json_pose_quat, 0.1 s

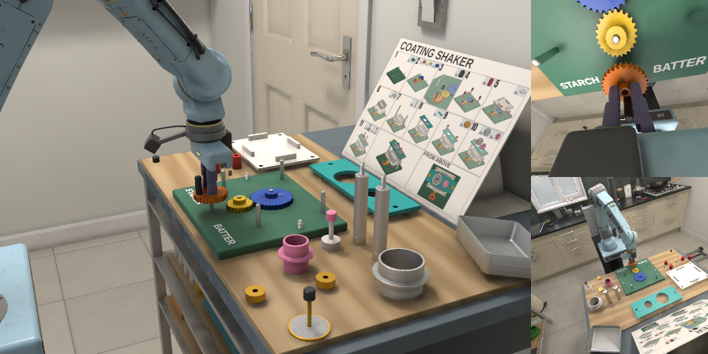R 502 74 945, 0 1 -100, 0 -100 -1, 14. Camera 201 -891 1367, 36 85 -38, 92 -40 -2
{"arm": {"position": [0.502, 0.074, 0.945], "rotation": [0.003, -1.000, 0.002, 0.000], "gripper": 0.014}}

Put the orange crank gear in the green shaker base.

{"arm": {"position": [0.502, 0.074, 0.934], "gripper": 0.000}}
